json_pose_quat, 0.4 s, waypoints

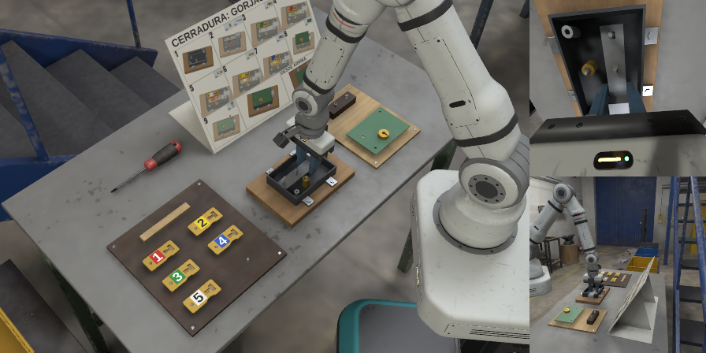R 400 -198 26, 0 0 -100, 77 -64 0, 28. Base. Camera 415 720 1124, 6 -62 -78, -100 -9 0
{"arm": {"position": [0.400, -0.198, 0.026], "rotation": [0.000, 0.906, 0.423, 0.001], "gripper": 0.028}, "base": [0.000, 0.000, 0.000]}

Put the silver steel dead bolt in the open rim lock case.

{"arm": {"position": [0.400, -0.198, 0.027], "rotation": [-0.001, 0.908, 0.419, -0.002], "gripper": 0.043}}
